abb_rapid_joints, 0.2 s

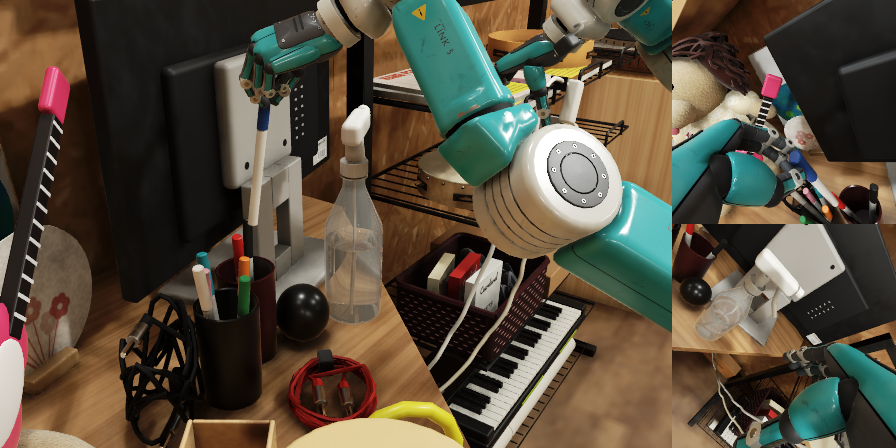R joints 151 7 -82 78 -84 100 -108, 363 39 250, 0 0 -100, 100 0 0, 63, tips 10 -8 81, 14 69 82, 3 70 83, -8 70 80, -19 69 68. L joints 136 35 -64 51 47 -95 62, 501 277 300, 45 -14 -88, -58 -80 -17, 2, tips 10 -24 81, 16 -39 83, 4 -34 82, -6 -27 41, -14 -26 37. Torso joints 68. Camera 105 705 435, 55 -73 -41, -80 -60 0
T_ROB_R: MoveAbsJ [151.2,6.9,-81.9,78.0,-84.1,100.4,-107.8], vmax, fine, tool0;
T_ROB_R: g_MoveTo 63.4;
T_ROB_R: Set_thumb [9.8,-7.6,81.3];
T_ROB_R: Set_index [13.9,69.4,82.1];
T_ROB_R: Set_middle [2.6,69.8,82.7];
T_ROB_R: Set_ring [-8.3,70.1,80.3];
T_ROB_R: Set_little [-18.6,68.6,67.6];
T_ROB_L: MoveAbsJ [136.3,34.9,-64.0,50.6,47.3,-94.6,61.6], vmax, fine, tool0;
T_ROB_L: g_MoveTo 2.1;
T_ROB_L: Set_thumb [9.5,-24.3,81.4];
T_ROB_L: Set_index [16.2,-39.0,83.0];
T_ROB_L: Set_middle [3.7,-33.6,81.6];
T_ROB_L: Set_ring [-6.4,-26.8,40.8];
T_ROB_L: Set_little [-14.1,-26.1,36.8];
Set_torso [67.9];

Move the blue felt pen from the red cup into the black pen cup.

T_ROB_L: MoveAbsJ [137.7,38.5,-63.6,49.9,48.3,-94.8,53.0], vmax, fine, tool0;
T_ROB_L: g_MoveTo 0.0;
T_ROB_L: Set_thumb [10.5,-27.2,80.9];
T_ROB_L: Set_index [15.2,-36.1,81.8];
T_ROB_L: Set_ring [-6.5,-26.9,40.7];
T_ROB_L: Set_little [-13.9,-26.1,36.7];
